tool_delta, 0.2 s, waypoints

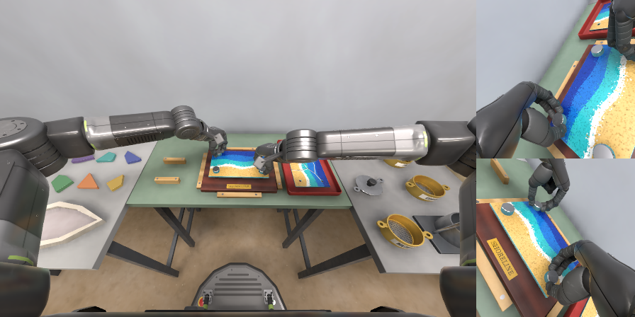R 90 457 354, 0 100 -1, -43 1 90, 17, tips 15 31 124, 24 63 125, 6 63 124, -10 41 57, -22 41 52. L -78 457 442, -1 100 0, -54 -1 -84, 16, tips 16 -29 124, 24 -61 125, 5 -61 126, -10 -41 57, -21 -40 52. Base. Head 0 46. Camera 524, 0 75 66, 100 0 0

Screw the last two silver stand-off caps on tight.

R499500500500500569486t501508498i499493498m500496499r499501499l500501499 L499500499501500567486t499484495i499508497m501509496r500500500l501500500 B501500500
